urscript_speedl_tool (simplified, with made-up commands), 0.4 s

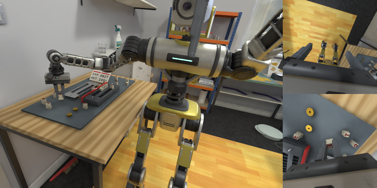R -413 400 736, 0 100 0, -94 0 -33, 17. L 137 27 208, 0 100 0, -95 0 31, 110. Base. Camera 491, 4 43 90, 100 -9 0

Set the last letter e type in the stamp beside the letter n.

right: speedl(in_tool([-0.048, -0.103, -0.050, 0.00, -0.01, 1.33]), a=5)
right: rq_move(224)
left: speedl(in_tool([0.000, 0.000, 0.000, 0.00, 0.00, 0.00]), a=5)
left: rq_move(0)
set_base([0.000, 0.000, 0.000])
